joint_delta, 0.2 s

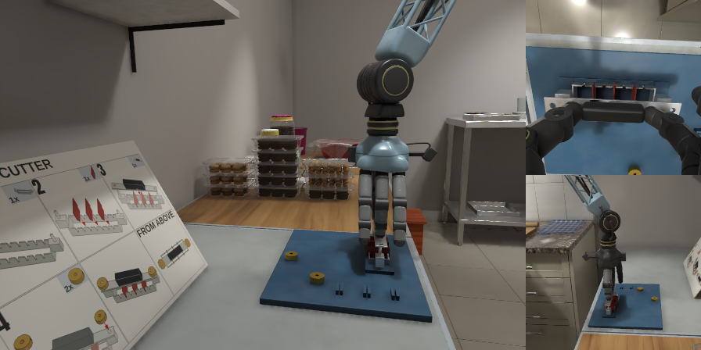R joints 28 41 16 112 -21 30 -64, 649 -164 91, 0 0 -100, 40 92 0, 70, tips 0 -48 176, 30 98 175, 0 45 178, -30 95 176. Torso joints 478. Camera 1005 537 334, -16 -97 -19, -99 17 -2

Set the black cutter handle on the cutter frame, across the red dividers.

R498511499494499501500485t500516498i500498501m500476496r500500500
